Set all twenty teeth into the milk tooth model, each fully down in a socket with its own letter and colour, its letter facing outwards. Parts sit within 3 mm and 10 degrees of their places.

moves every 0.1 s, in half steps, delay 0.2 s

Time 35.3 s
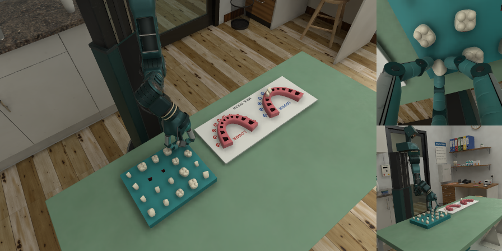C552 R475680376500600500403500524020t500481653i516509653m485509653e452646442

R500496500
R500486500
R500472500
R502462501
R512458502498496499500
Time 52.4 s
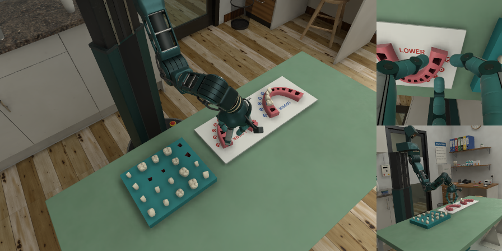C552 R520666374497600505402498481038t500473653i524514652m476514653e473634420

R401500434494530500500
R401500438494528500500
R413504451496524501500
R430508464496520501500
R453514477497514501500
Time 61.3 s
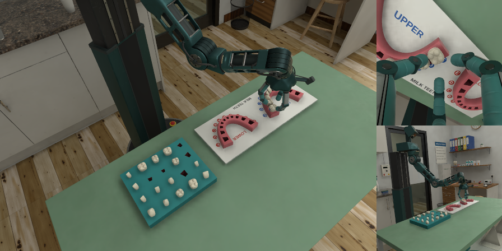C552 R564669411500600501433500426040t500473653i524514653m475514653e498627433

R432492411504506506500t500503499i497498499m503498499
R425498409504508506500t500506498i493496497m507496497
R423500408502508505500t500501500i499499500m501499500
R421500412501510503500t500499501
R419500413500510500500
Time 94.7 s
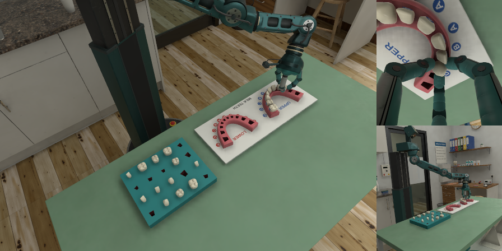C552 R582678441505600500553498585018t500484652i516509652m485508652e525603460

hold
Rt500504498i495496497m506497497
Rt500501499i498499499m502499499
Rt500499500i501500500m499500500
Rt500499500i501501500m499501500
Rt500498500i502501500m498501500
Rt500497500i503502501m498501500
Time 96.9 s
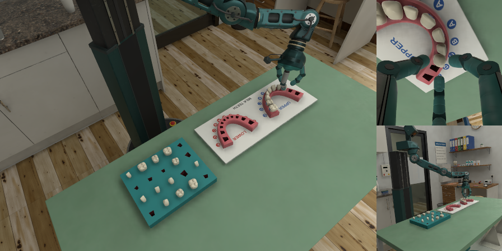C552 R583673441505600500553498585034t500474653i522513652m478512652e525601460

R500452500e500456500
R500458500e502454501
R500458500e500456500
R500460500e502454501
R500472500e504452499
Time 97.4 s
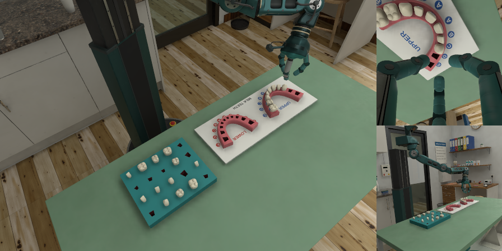C552 R582659442504600500553498585034t500474653i522513652m478512652e524590460

hold
hold
hold
hold
hold
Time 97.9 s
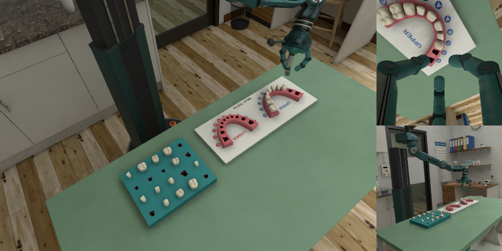C552 R582654442505600500553498585034t500474653i522513652m478512652e525582460

R494500487502510501500t500501499
R487500472503524499500
R480502444506544496500
R474506420506562494500
R467508399506576489500
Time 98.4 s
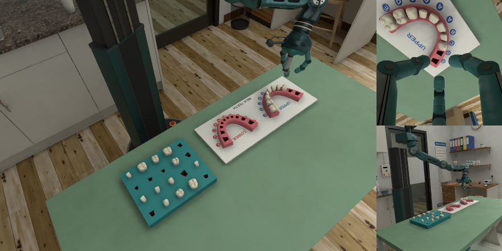C552 R581654439505600500560497580034t500475652i522513652m478513652e525582458

R462508388504584489500
R455508384504588489500
R453504385505590487500
R448508385503590486500
R445508387500590487500
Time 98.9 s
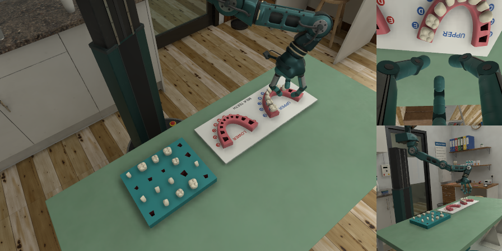C552 R572656410515599498598485516034t500475652i522513652m478513652e521582439

R440508391500588489500
R435508393502588488500
R426508399502588488500
R418508404502588490500
R411508412503586491500
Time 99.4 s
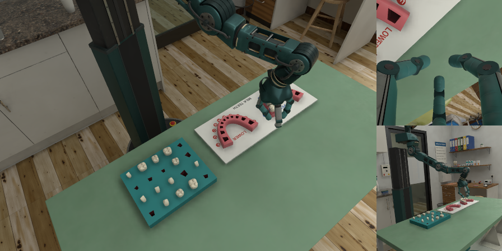C552 R556658380520597484576475440034t500475652i522513652m478513652e508586420

R406508419505582491500
R397508431505580491500
R392508440505578493500
R386508450505574493500
R385508460505568491500
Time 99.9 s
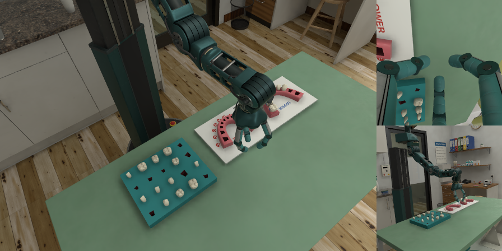C552 R531661359511596476510474404034t500475652i522513652m478513652e490594410

R381510471505564491500
R380508480505562493500
R380508490503558492500
R379508501503556492500
R381510512502552494500
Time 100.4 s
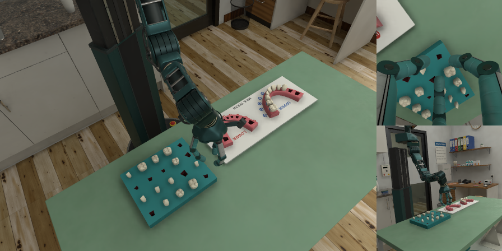C552 R499663350503597476451481415034t500475652i522513652m478513652e469605411

R382508519504550495500
R387510529506546496500
R392510533506542496500
R410512536504532499500
R428514533504522501500
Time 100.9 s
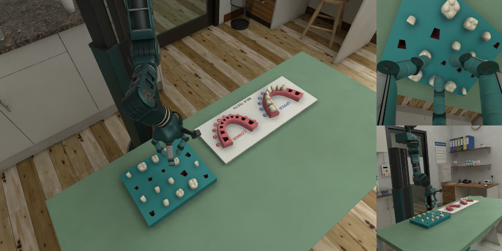C552 R468665355499598479418487445034t500475652i522513652m478513652e453615421

R453516523503512503500
R474514514
R490508505
R497504501499500502500
hold
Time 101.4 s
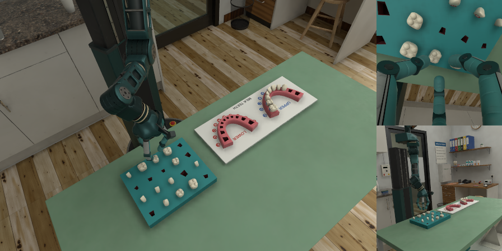C552 R454669361496598482411488457034t500475652i522513652m478513652e446619429

R500500500
R498502499503500499500
R499514497514500497500
R498526495526500492500
R498534493526502492500
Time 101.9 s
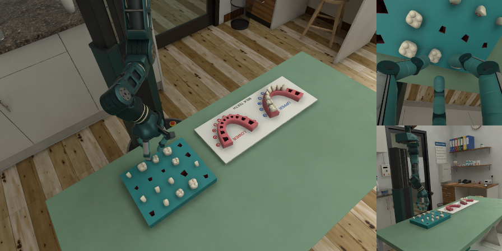C552 R453669361495598482411488457034t500475652i522513652m478513652e446619429

R498538495519502494500
R500536500510500497500
R499528502
R501518503
R500510500
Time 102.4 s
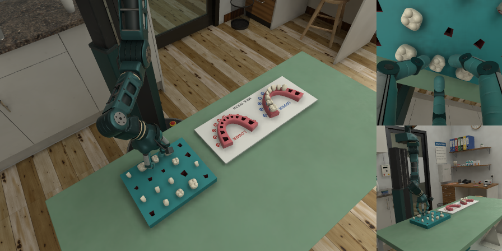C552 R453678361500600500410500457034t500475652i522513652m478513652e444614419

R501506498
hold
Rt500500501
Rm500500501
Rt500502501i499499501m501499501
Rt500505500i496498500m504498500
Rt500506500m504497500
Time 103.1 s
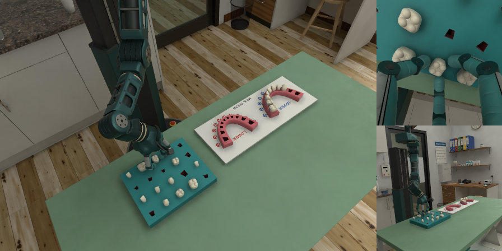C552 R453680361500600500410500456033t500475652i521512652m478512652e444613418

Rt500506500i495497500m505497500
Rt500503500i496498500m504498500
Rt500502499i499499499m501499499
Rt500505497i495497497m505497497
Rt500508496i492495495m509495495
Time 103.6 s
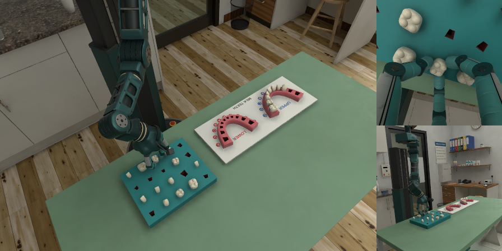C552 R453680361500600500410500456023t500481653i517510653m483510653e444613418

Ri492495496m508495496
R499494502
R499484502
R500472500
R503464499
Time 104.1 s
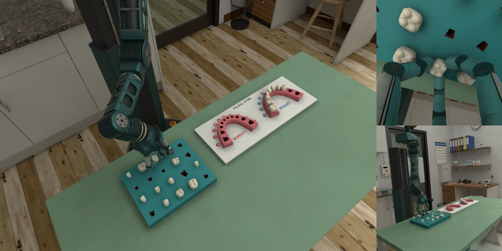C552 R453680361500600500410500456021t500482652i517510652m483510652e444613418

R510462491494500500500
R522460480487498500500
R542460466478486503500
R563458457469472504500
R582460455462456505500
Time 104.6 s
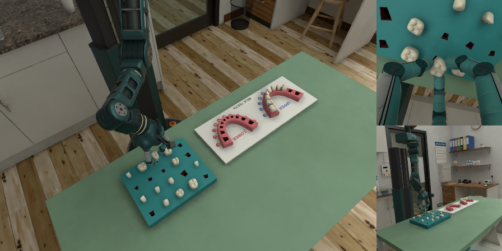C552 R456670358500600493411497455021t500482652i517510652m483510652e445614419

R595464460459446506500
R602470471461438509500
R600476481464434510500
R600486494469432514500
R599494504472428518500
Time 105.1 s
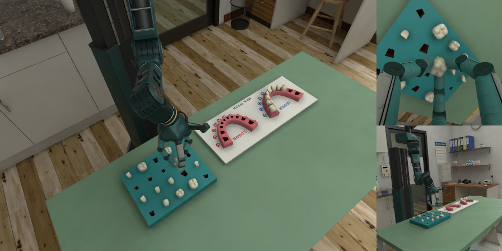C552 R480661347505592461440472425021t500482652i517510652m483510652e455615420

R600500513474422518500
R599500519476418519500
R599500525477416522500
R597500531481412523500
R596500539485408524500
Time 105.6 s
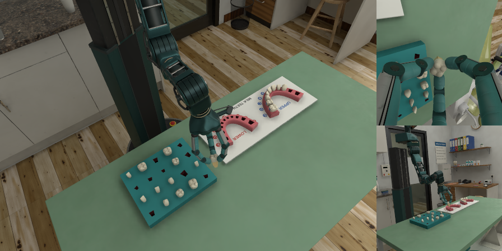C552 R507659349524583449506447416021t500482652i517510652m483510652e466614422

R594498547487406525500
R588500556489406524500
R586498563491404524500
R581498570493402525500
R578498573494402523500
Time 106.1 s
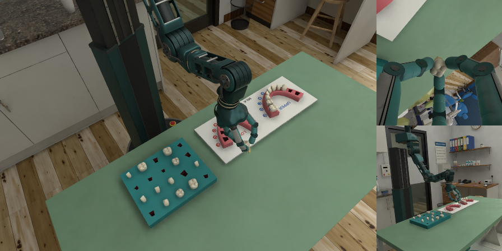C552 R532659362542585468575447460021t500482652i517510652m483510652e479611424

R574500576494402521500
R574498578495398519500
R571498581494396517500
R568498582492396516500
R567500586491396514500
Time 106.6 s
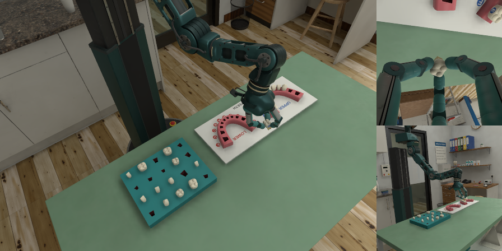C552 R550659380539592498587463533021t500482652i517510652m483510652e492607429

R567500586490396511500
R567500586488394509500
R569498587485394505500
R570498589482396504500
R566502594480398503500
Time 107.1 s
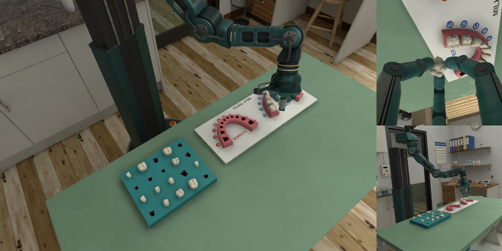C552 R569659405515597519515479596021t500482652i517510652m483510652e502603438

R561508597478400503500
R551516595478406503500
R539522586481420499500
R527526572486436497500
R516526549493456495500
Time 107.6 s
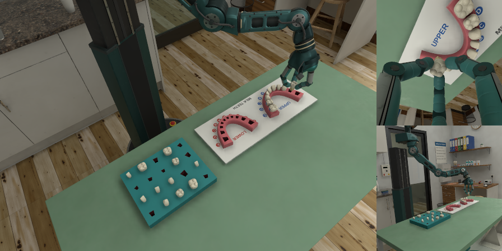C552 R583661427499600507439494579021t500482652i517510652m483510652e509602451

R511520529498474495500
R503512514
R501504504501498498500
hold
hold
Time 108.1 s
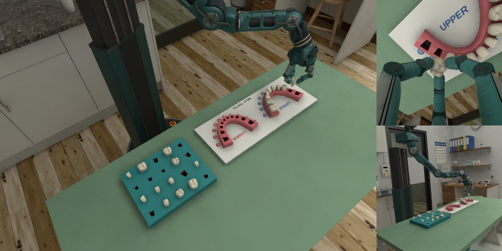C552 R588666439500600499415500552021t500482652i517510652m483510652e508604457

R501512498502500501500
R499526497
R498530499
R498530499
R500528500
R500528500
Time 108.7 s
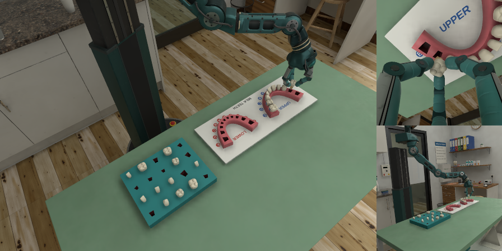C552 R588671439500600500414500552021t500482652i517510652m483510652e508603456

R500524500
R500520500
R500514500
R500510500
R500506500
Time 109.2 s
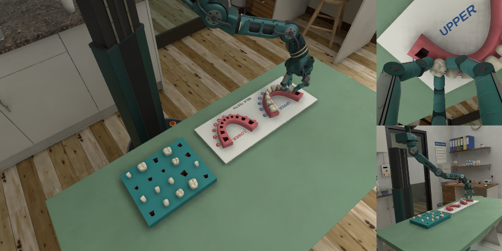C552 R588677439500600500414500552021t500482652i517510652m483510652e510601456

hold
hold
Rt500504499i494497498m506496498
Rt500501499i498499499m502499499
Rt500499500i501500500m499500500
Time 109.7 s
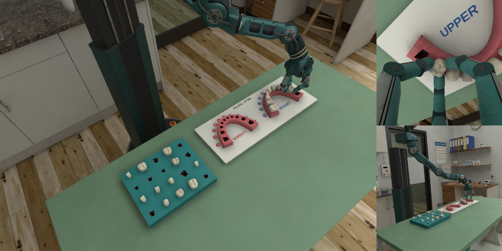C552 R588678439500600500414500552021t500482652i517510652m483510652e511600456

Rt500499500i501501500m499501500
Rt500498500i502501500m498501500
Rt500497500i502501500m498501500
Rt500497500i503502500m497502500
Rt500497500
Rt500495501i504502501m497502500
